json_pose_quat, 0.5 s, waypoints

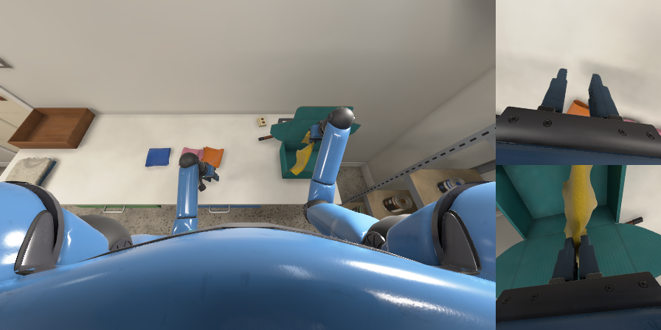R 543 -301 248, 32 0 -95, 0 100 0, 10. L 423 180 72, 7 -24 -97, 0 97 -25, 34. Base. Head 0 63. Camera 94 0 872, 46 0 -89, 0 -100 0
{"right": {"position": [0.543, -0.301, 0.248], "rotation": [0.161, 0.001, 0.987, 0.002], "gripper": 0.010}, "left": {"position": [0.423, 0.180, 0.072], "rotation": [0.034, -0.002, 0.992, -0.124], "gripper": 0.034}, "base": [0.000, 0.000, 0.000], "head": [0.000, 1.098]}

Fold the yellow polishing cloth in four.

{"right": {"position": [0.530, -0.275, 0.305], "rotation": [0.249, 0.002, 0.969, 0.001], "gripper": 0.005}}
